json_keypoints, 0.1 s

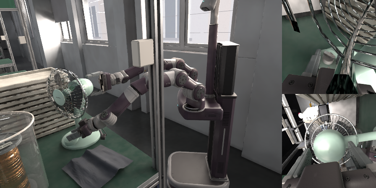R 629 348 270, 63 78 1, 1 0 -100, 94. L 686 513 60, 90 6 -43, 7 -100 0, 42. Camera 178 1263 563, 17 -92 -34, -98 -16 -6
{"right": {"points": [553.5, 254.2, 268.6, 627.9, 347.6, 326.8, 629.2, 348.1, 212.8]}, "left": {"points": [577.8, 505.9, 111.7, 687.8, 482.5, 59.6, 683.6, 544.1, 59.7]}}

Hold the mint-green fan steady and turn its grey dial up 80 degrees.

{"right": {"points": [557.0, 258.7, 267.8, 631.4, 352.1, 326.0, 632.7, 352.5, 212.0]}, "left": {"points": [583.4, 507.6, 111.5, 693.1, 483.2, 59.4, 689.5, 544.8, 59.4]}}
